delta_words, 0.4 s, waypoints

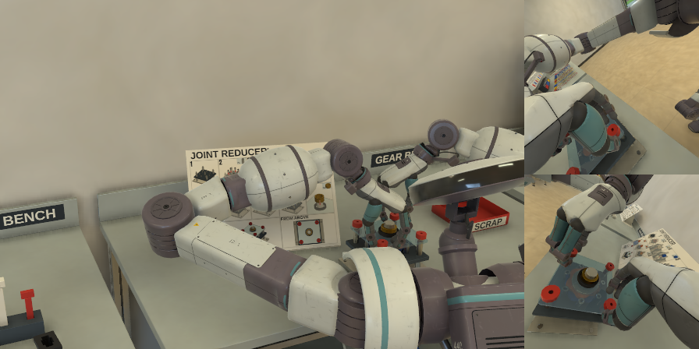R 377 833 1696, -2 100 0, -99 -2 -11, 35, tips 22 31 153, 34 86 155, 9 86 154. L 328 833 1539, 2 100 0, -99 2 -10, 36, tips 19 -30 153, 34 -86 154, 9 -86 154. Base. Camera 959, 1 39 92, 100 -2 0

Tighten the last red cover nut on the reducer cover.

R right 6 down 1 away 1 ccw 31 close 1t498500500i500500500m500500501 L left 5 near 2 ccw 21 close 3t504497499m500500500 B500500500
